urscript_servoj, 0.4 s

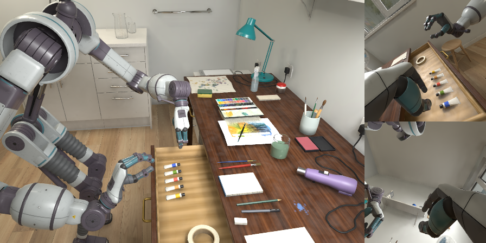R joints -16 30 16 109 10 62 30, 418 -399 233, 91 41 1, -1 -1 100, 28, tips 22 33 153, 30 82 155, 6 82 154. L joints 63 21 -57 107 58 -70 -21, 560 -149 141, 0 -5 -100, -9 99 -5, 9, tips 22 -36 152, 24 -78 154, 8 -54 92. Torso joints 443. Camera 461 -1158 863, 9 85 -51, 99 -11 0
servoj([-0.2785, 0.5283, 0.2756, 1.8983, 0.1799, 1.0839, 0.5226]) # right
rq_move(194) # right
set_thumb([0.022, 0.033, 0.153]) # right
set_index([0.030, 0.082, 0.155]) # right
set_middle([0.006, 0.082, 0.154]) # right
servoj([1.1056, 0.3625, -1.0003, 1.8667, 1.0105, -1.2245, -0.3733]) # left
rq_move(235) # left
set_thumb([0.022, -0.036, 0.152]) # left
set_index([0.024, -0.078, 0.154]) # left
set_middle([0.008, -0.054, 0.092]) # left
set_torso([0.443])

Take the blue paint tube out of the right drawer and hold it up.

rq_move(195) # right
set_middle([0.006, 0.083, 0.154]) # right
servoj([1.0903, 0.3558, -1.0316, 1.8434, 1.0334, -1.2053, -0.4554]) # left
rq_move(225) # left
set_thumb([0.022, -0.034, 0.153]) # left
set_index([0.023, -0.082, 0.155]) # left
set_middle([0.008, -0.054, 0.093]) # left
